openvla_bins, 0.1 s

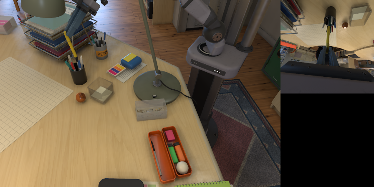R -302 -256 866, -56 81 19, 64 56 -52, 13. Camera 732, 0 -68 -73

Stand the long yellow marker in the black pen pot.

127 136 135 128 128 128 1
